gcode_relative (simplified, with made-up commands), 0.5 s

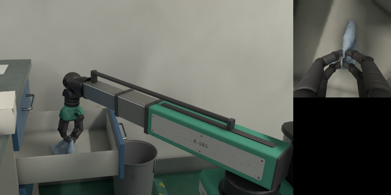R 540 -585 486, 8 4 -100, 86 50 9, 0, tips 18 -3 146, 18 12 146, -18 6 146, -18 -8 146. Camera 459 675 1180, -17 -91 -38, -99 16 4

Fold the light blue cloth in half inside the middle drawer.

G91 G1 X-6.3 Y-1.1 Z-0.8 A-2.0 B3.3 C0.7 S0.0
